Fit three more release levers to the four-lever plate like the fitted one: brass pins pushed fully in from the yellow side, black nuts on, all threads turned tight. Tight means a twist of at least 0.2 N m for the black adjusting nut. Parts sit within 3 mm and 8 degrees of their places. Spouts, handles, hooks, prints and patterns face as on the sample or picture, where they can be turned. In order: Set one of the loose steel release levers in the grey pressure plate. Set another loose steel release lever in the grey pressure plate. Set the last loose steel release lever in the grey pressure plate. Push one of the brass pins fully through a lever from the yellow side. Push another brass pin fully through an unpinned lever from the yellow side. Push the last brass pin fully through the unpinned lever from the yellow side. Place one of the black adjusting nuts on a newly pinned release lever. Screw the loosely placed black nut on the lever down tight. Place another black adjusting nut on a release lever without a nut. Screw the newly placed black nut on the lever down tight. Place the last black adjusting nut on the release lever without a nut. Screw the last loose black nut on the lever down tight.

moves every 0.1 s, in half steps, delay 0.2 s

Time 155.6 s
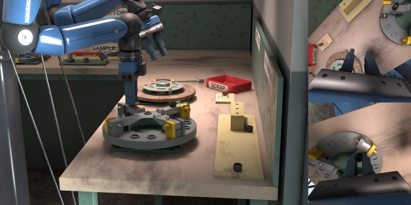C516 R486601609500600500522500597018e417541569 L509575656539591485419527448030e413542691

R502500499500614500500
R502500499500612500500
R502500499500612500500
R502500499500614500500
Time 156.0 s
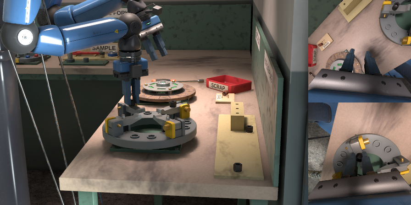C516 R486601609500600500593500536018e417541569 L509575656539591485419527448030e413542691

R502500499500614500500
R501500497500606500510
R499500498500570500500
R499500498500522500500
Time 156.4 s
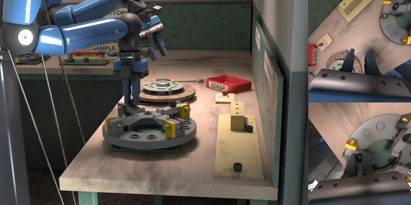C516 R486601609500600500588500452018e417541569 L509575656539591485419527448030e413542691

R499500498500460500500
R500500500500410500500
R500498500500390500500
R500498500500386500500
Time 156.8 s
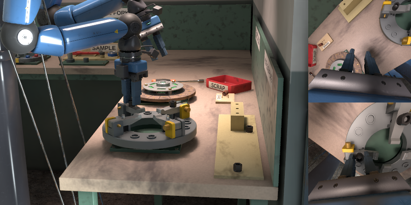C516 R486601609500600500578500438028e417541569 L509575656539591485419526448030e413542691

R500500500500386500500
R500500500500388500500
R500500500500388500500
R500500500500388500500
